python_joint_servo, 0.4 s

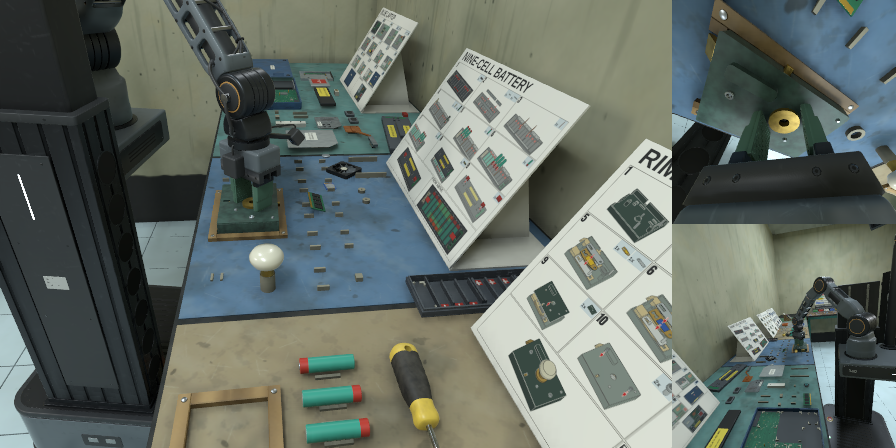R joints 122 40 100 0 41 -89, -193 -402 842, 0 0 -100, -55 -83 0, 41. Torso joints 479. Base. Camera -908 -577 1225, 86 3 -51, 6 -100 4
arm.servo_j([2.134, 0.690, 1.739, 0.002, 0.708, -1.547])
arm.gripper.move(0.041)
torso.move(0.479)
base.move(0.000, 0.000, 0.000)

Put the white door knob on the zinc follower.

arm.servo_j([2.134, 0.623, 1.740, 0.003, 0.773, -1.547])
